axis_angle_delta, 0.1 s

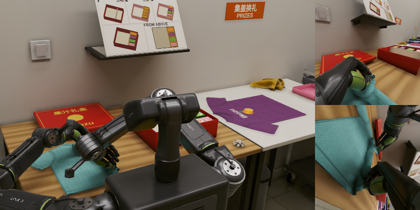R 391 -4 41, -1 -67 -75, 100 -1 0, 0, tips 16 44 122, 21 57 125, 4 55 124, -12 52 122, -27 54 110. L 573 16 65, -1 -73 -69, -88 34 -34, 0, tips 16 -44 122, 21 -57 125, 4 -56 124, -13 -52 122, -27 -54 109. Base. Camera -644 434 731, 80 -47 -37, -50 -87 4

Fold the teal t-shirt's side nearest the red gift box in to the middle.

right position: 0.0 -0.1 -0.1; rotation: -0.96 -0.27 -0.03 0.6; thumb: 0.1 0.9 -0.4; index: 0.0 -0.8 -0.3; middle: 0.0 -0.2 -0.1; ring: 0.0 0.0 0.0; little: 0.0 0.0 0.0
left position: 0.1 0.0 -0.2; rotation: -0.68 -0.47 -0.56 2.1; gripper: 0.1; thumb: 0.1 -0.9 -0.3; index: -0.1 0.9 -0.3; middle: 0.0 0.1 0.0; ring: 0.0 -0.1 0.0; little: 0.0 0.0 0.0
base: 0.0 0.0 0.0
